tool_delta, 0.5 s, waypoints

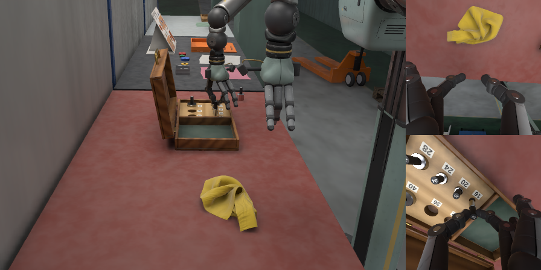R 66 513 1532, 3 100 -3, 72 -5 -69, 7, tips 0 -13 144, 23 78 145, 0 11 146, -23 77 145. L 180 353 955, 0 100 0, -2 0 100, 28, tips 0 24 145, 23 -101 131, 0 -22 147, -23 -101 131. Base. Camera 611, 1 40 92, 100 -2 0

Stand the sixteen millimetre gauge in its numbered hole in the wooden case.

R501499500499500500493t500512495i500500500m500480491r500501500 L500500500500500500501t500500499i500498498m500500500r500498498 B500500500
